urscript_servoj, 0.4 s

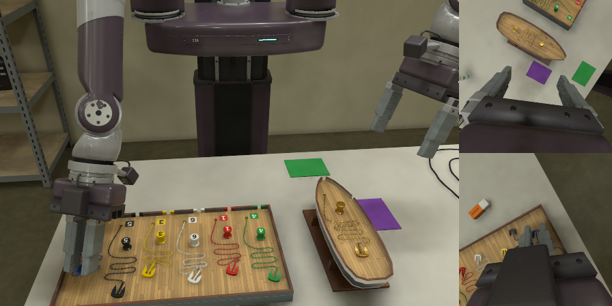R joints 4 57 29 64 72 -6 -62, 639 -253 53, 52 -14 -84, -27 -96 0, 18. L joints 19 33 21 91 38 37 61, 501 256 182, 19 -33 -93, -92 -38 -5, 94. Torso joints 819. Camera 1048 -43 493, -85 2 -52, 3 100 0
servoj([0.0719, 0.9880, 0.4992, 1.1211, 1.2575, -0.1077, -1.0872]) # right
rq_move(207) # right
servoj([0.3391, 0.5783, 0.3618, 1.5841, 0.6588, 0.6526, 1.0709]) # left
rq_move(0) # left
set_torso([0.819])

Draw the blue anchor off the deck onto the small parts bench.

servoj([0.0689, 0.9666, 0.4976, 1.1470, 1.2602, -0.1094, -1.0869]) # right
rq_move(223) # right
